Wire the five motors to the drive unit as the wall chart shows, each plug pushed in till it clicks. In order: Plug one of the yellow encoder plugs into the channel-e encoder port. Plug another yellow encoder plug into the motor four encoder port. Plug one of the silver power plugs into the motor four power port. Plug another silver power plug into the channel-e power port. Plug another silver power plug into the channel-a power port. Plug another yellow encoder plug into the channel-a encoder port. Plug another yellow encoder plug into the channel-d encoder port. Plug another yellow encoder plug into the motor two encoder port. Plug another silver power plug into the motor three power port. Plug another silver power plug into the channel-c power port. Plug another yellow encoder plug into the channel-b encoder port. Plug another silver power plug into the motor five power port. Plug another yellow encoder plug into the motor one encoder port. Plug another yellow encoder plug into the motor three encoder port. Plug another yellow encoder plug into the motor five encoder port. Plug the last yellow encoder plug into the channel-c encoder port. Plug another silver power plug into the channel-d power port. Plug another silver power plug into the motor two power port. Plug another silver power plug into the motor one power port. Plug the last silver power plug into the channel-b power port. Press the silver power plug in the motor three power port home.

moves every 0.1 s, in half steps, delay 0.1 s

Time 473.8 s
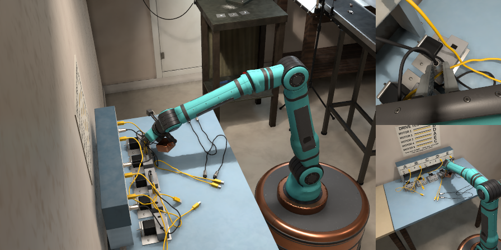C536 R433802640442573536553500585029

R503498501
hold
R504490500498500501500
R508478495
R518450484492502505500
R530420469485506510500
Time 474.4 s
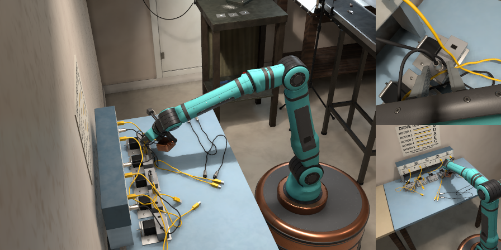C536 R433800640442574535553501585031

R539398454470518512500
R545392440454528510500
R543404428441538506500
R540420417434542499500
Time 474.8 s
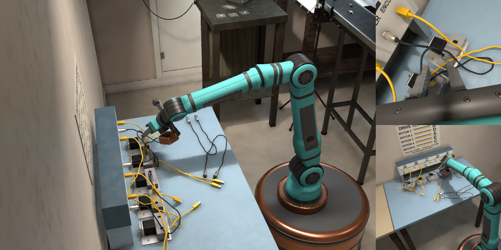C536 R440783631442577527563522574032

R539440409430546491500
R540458404431544484500
R539474400430544478500
R542486398431544473500
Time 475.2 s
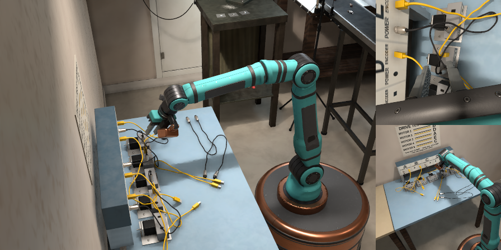C536 R446776618450586511579540548032

R541492397434544467500
R543496399436542461500
R546500396438540456500
R547504396442538451500
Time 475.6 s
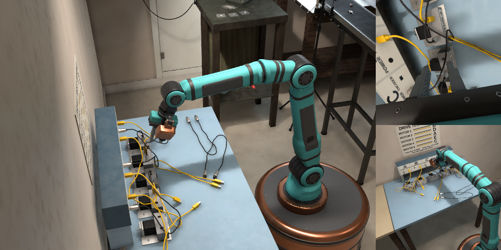C536 R452774602466593489593535512032

R549510392444536447500
R550516388448534442500
R550530386452530437500
R550550389457526433500
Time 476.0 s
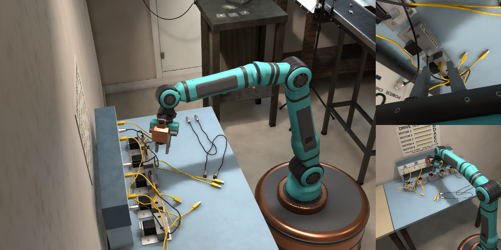C536 R460776584489593464599506485032

R546564401467520439500
R540574420479514447500
R530568444487508462500
R520556466494502477500
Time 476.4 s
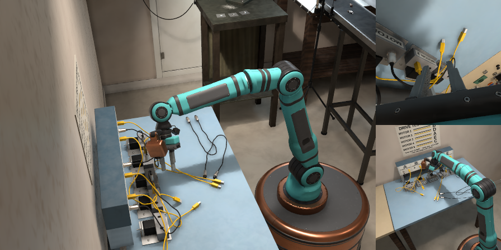C536 R468788567515584448592469476032

R512536482497500488500
hold
hold
hold
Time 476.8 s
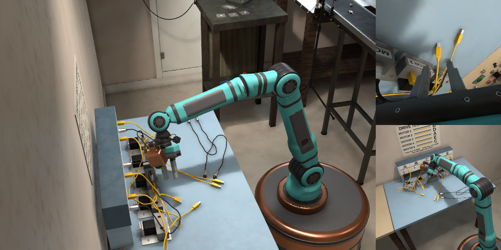C536 R469792565519583447590464476032

R502498499502502499500
R505500495506512500500
R510502489511522501500
R511512482513526502500
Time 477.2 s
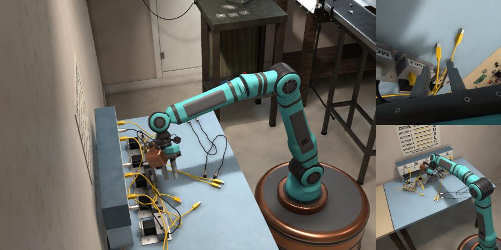C536 R469793564518584448589464473032

R513524475511526503500
R511544468509520501500
R512556462505514502500
R511558464
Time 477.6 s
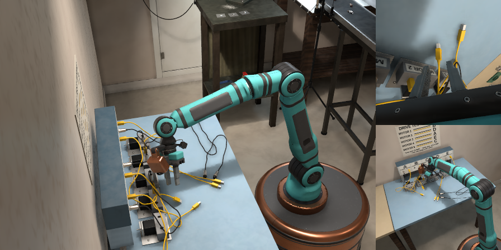C536 R471799559510587452584467458032

R509554469
R506542477
R505532484500500500500
R503520489
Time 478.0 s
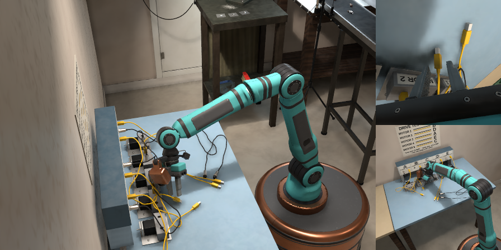C536 R472807555509587452584468457032

R503512494500500500469
hold
hold
hold
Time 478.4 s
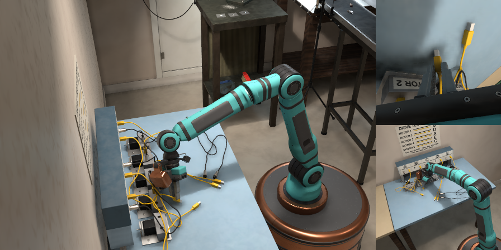C536 R473808553509587452584467457012

hold
hold
R500488500499500503500
R498472501501502506500
R495444496505510513500
